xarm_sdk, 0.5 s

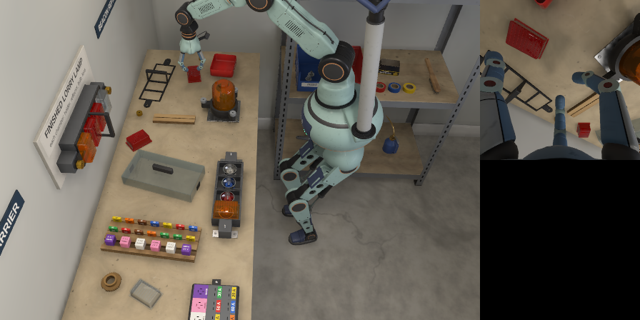R 516 -280 138, -1 -1 -100, -4 100 -1, 88, tips 0 -96 140, 26 16 147, -26 15 147. Base. Camera 506 1306 1323, -8 -65 -76, -99 12 0
arm.set_servo_cartesian([515.8, -280.5, 138.1, -179.7, -0.3, -177.8])
arm.set_gripper_position(527)
arm.move_thumb(0.0, -95.5, 140.4)
arm.move_index(26.2, 15.5, 146.9)
arm.move_middle(-26.1, 15.3, 146.6)
base.move(0.0, 0.0, 0.0)

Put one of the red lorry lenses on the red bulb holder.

arm.set_servo_cartesian([508.6, -348.4, 78.1, -179.3, -0.2, -177.7])
arm.set_gripper_position(525)
arm.move_thumb(0.0, -95.1, 140.8)
arm.move_index(25.4, 16.2, 146.8)
arm.move_middle(-26.3, 15.3, 146.6)
base.move(0.2, 0.0, 0.0)
